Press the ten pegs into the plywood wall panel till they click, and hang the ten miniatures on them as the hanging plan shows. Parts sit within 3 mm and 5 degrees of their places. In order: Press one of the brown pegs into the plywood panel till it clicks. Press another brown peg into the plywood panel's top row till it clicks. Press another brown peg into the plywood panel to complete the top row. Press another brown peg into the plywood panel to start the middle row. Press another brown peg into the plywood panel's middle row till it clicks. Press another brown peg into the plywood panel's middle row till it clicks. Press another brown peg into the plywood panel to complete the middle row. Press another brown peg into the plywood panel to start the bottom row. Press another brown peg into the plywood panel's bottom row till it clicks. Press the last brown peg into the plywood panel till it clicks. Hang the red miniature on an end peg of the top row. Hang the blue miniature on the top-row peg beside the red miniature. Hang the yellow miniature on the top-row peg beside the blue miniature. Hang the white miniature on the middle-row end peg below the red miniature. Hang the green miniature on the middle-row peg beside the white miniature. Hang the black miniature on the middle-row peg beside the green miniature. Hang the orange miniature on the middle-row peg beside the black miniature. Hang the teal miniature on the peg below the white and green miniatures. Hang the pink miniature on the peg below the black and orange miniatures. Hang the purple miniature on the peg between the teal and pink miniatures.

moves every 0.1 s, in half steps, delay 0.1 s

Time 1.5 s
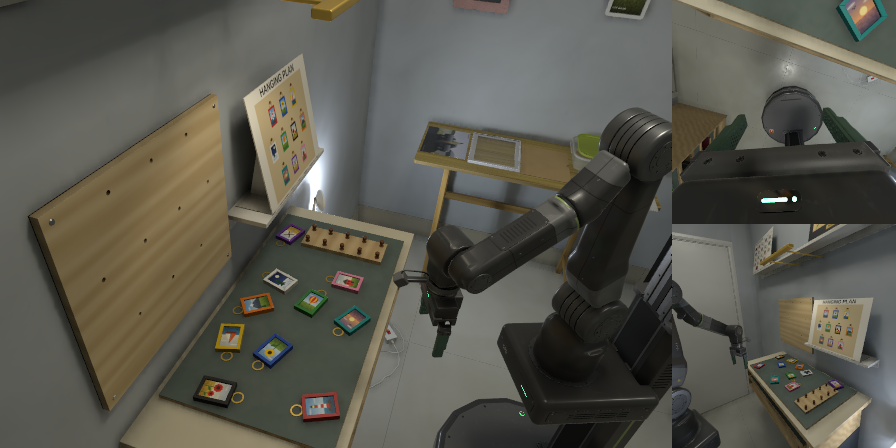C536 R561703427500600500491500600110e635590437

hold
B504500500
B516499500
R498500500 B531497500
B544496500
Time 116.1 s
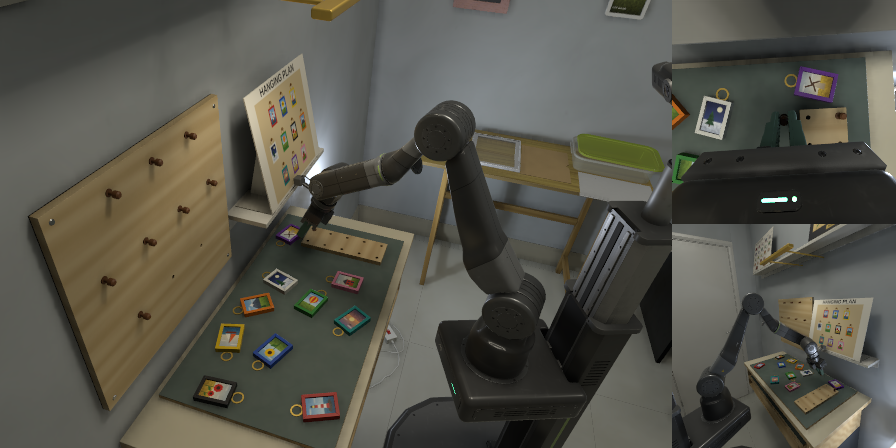C536 R484718530456589515527497596011e561604473

R466454406511492535500
R465456404511492535500
R465458404511494535500
R463458404511494535500
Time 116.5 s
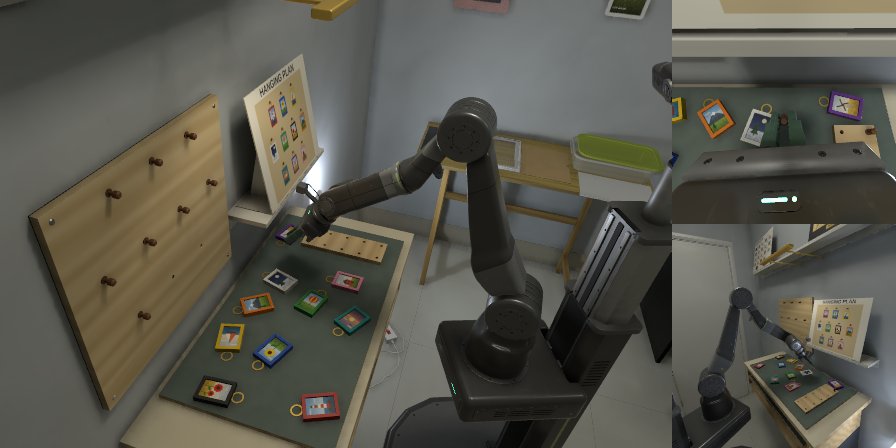C536 R476708510435573519522494597011e568598461

R464460406511494535500
R461458405511494535500
R459458401509494535500
R459460401510494537500
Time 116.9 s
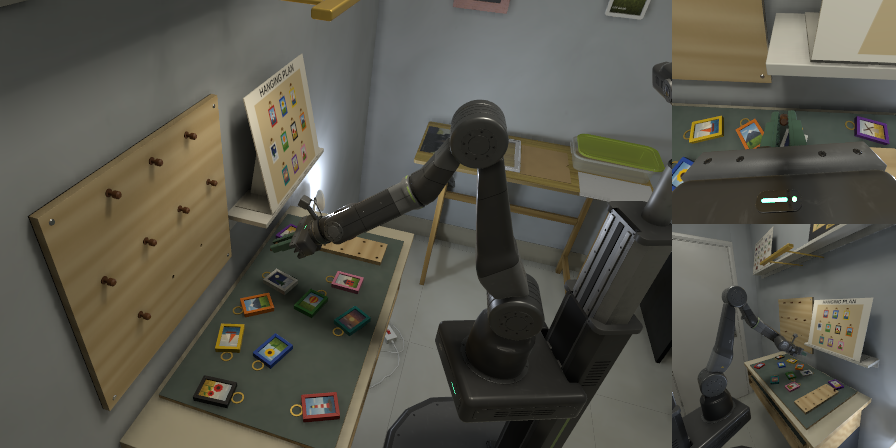C536 R468700490418553522520491598011e570596452

R459462403510496537500
R459462405510498537500
R457462405508498537500
R457462405508498537500
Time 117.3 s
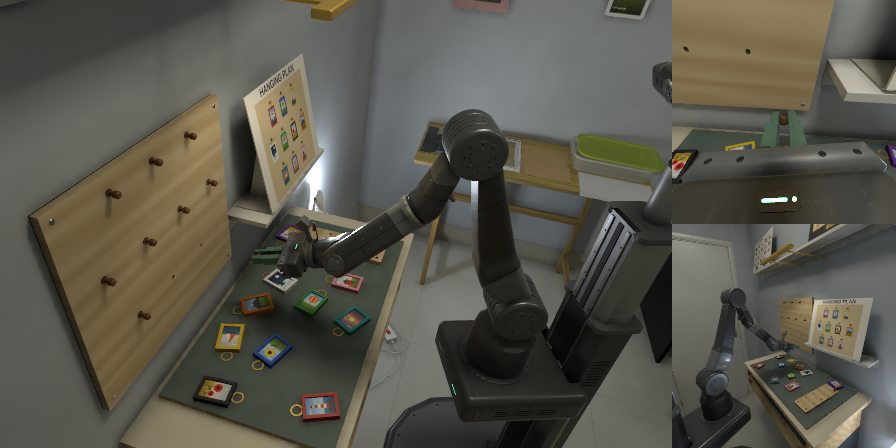C536 R459692470407527523521490597011e565598443

R455462406506500538500
R454464408506502538500
R452466412503502536500
R451468416501504536500
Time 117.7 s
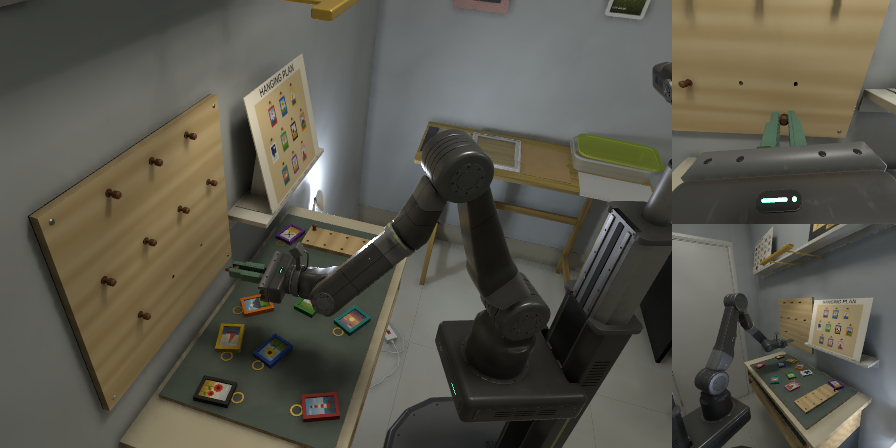C536 R449684450403500524524491597011e555604432

R453470428499504535500
R455476444498504529500
R461484469499504520500
R466492489500504514500
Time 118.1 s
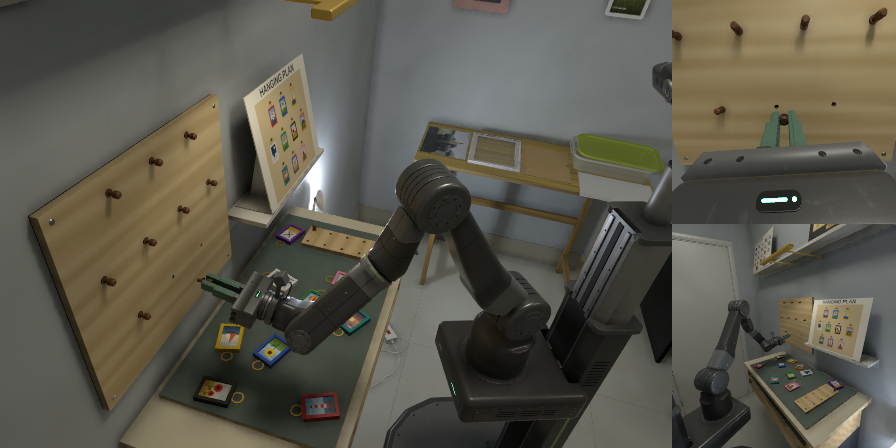C536 R439678434406477527528498596011e545613422

R476496500499502508500
R486496504
hold
R500498502
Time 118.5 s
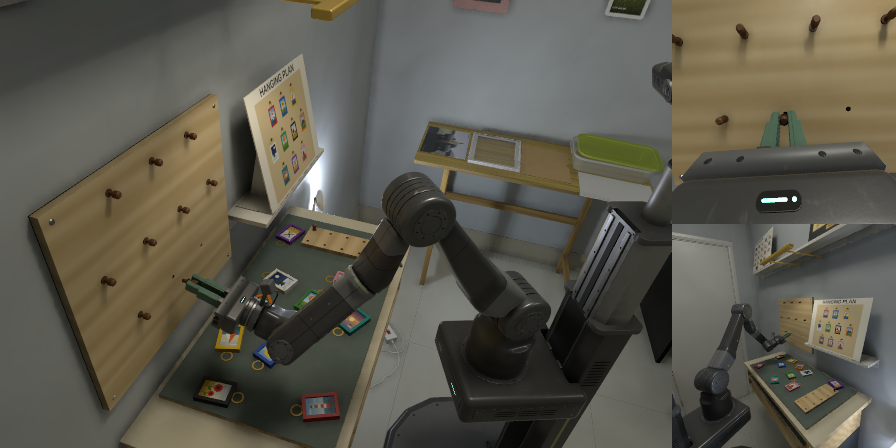C536 R433677433409471529530500595011e541617421

hold
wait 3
R503500504
hold
hold
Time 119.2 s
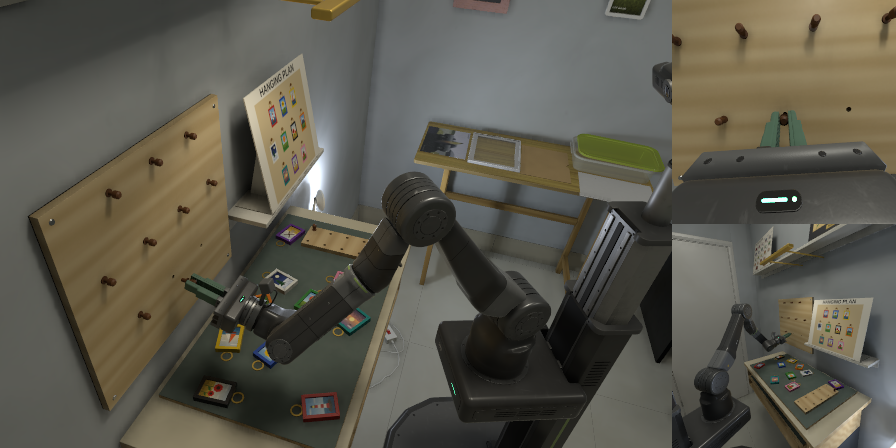C536 R432677433409471529530500595011e541617421

R502498502
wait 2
R489498506
R477498510
R475498510
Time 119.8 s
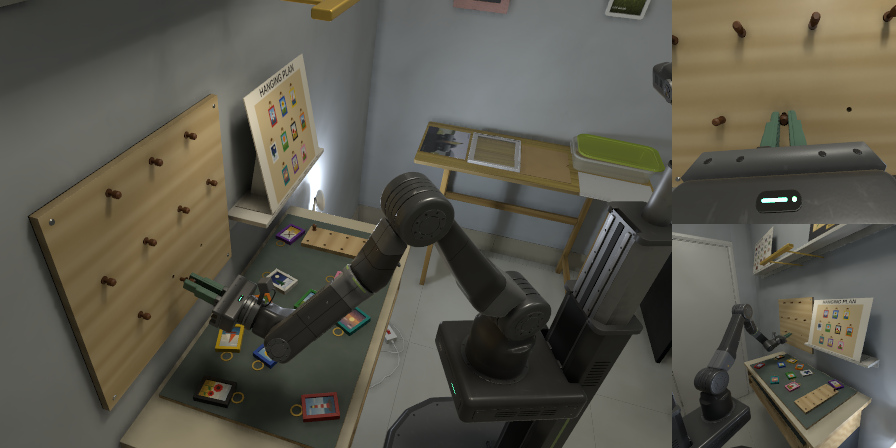C536 R431677434409471529530500595011e540618421

R483498507
R484498504
R482500505
R481500509500502500500
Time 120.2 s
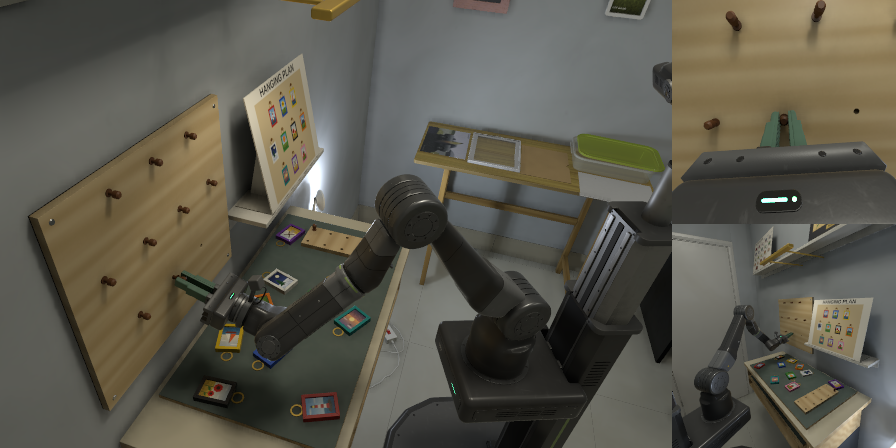C536 R426677435409471529530500595011e538619422

R479500509
R477502509
R481502509
hold
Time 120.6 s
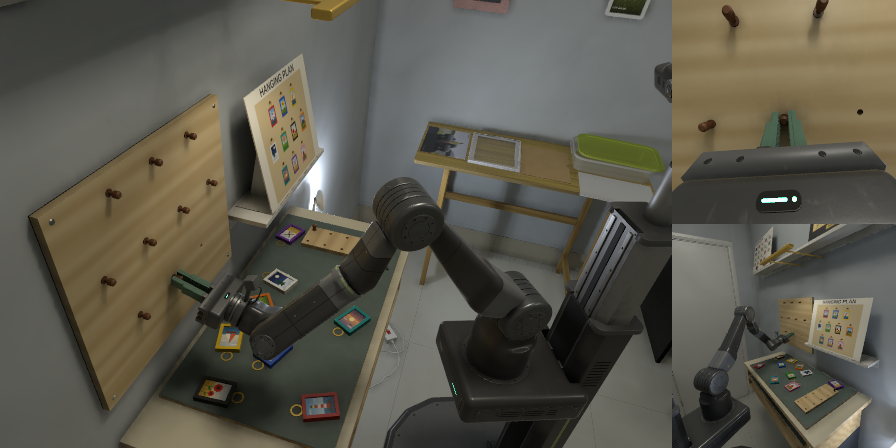C536 R425677435409471529531500595011e536621422

R483502507500500498509
R493500505
R502498502
R506498501
R508498501
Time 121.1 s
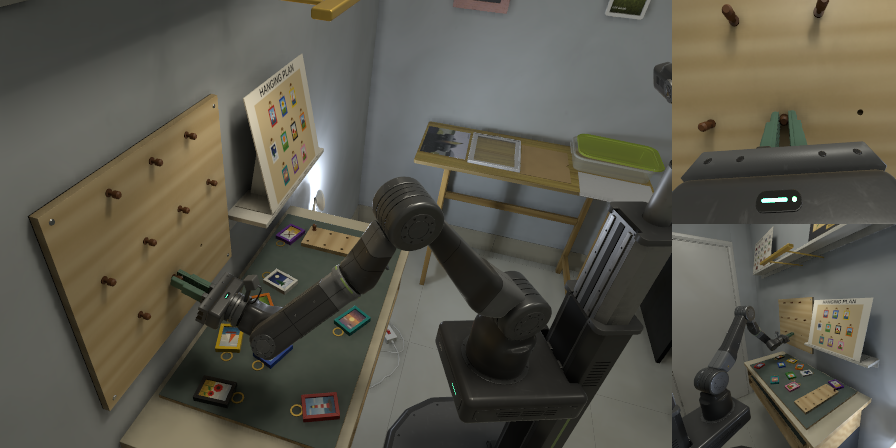C536 R425677435409471529531500595012e537621422

R508498501
hold
hold
R508498501500500500517
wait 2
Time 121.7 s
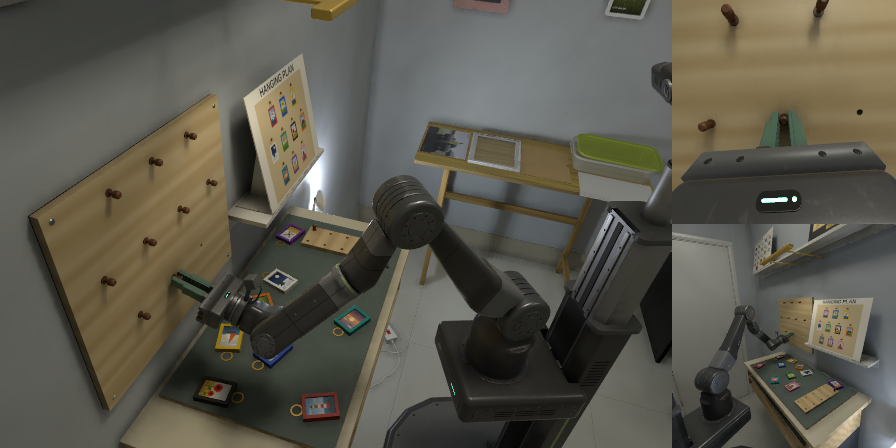C536 R425677436409472529530500595012e537620422

hold
hold
hold
R510498497
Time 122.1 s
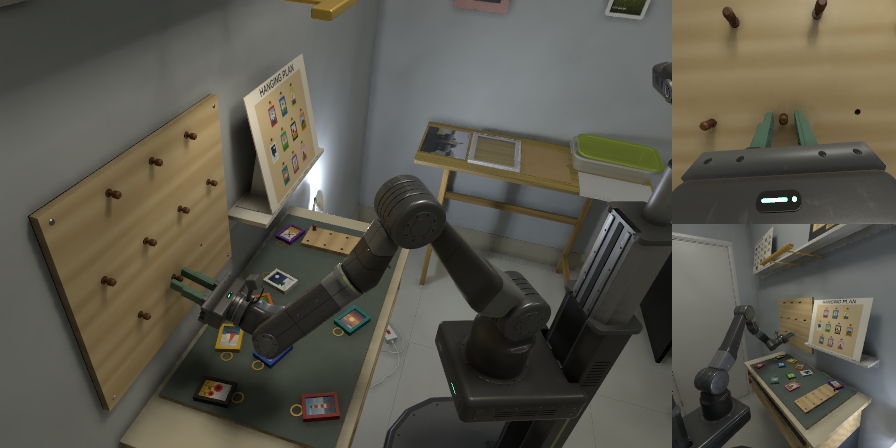C536 R426677435409472529530500595029e537620422

R525498492
R545498489499496496500
R557500491502492488500
R569502502503490479500
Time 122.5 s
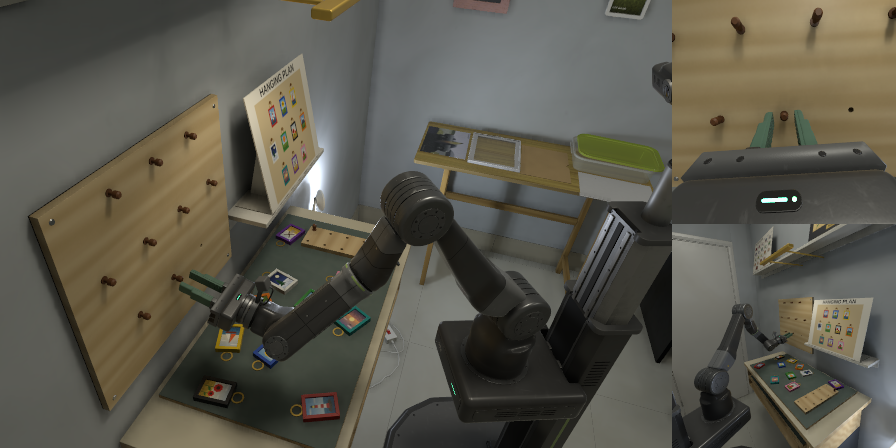C536 R432677433407474527529499596029e540617422

R580508520504488471500
R583514540503490467500
R580520561501494465500
R572524572501496465500
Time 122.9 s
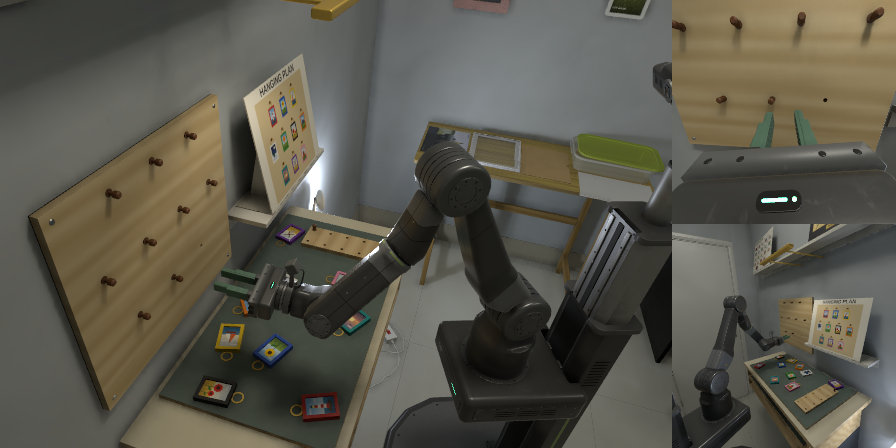C536 R448680439402494520520491598029e554605427

R565524583499498466500
R560524588497500466500
R556526593497502468500
R550528594495504468500
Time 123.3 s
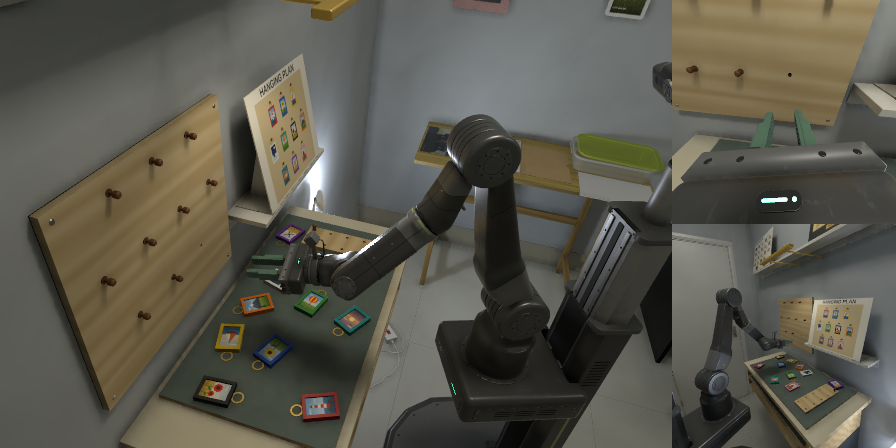C536 R462685457403518518516488598029e568597438

R547528596495506468500
R545528596493506469500
R541528599493506469500
R537528600493508467500
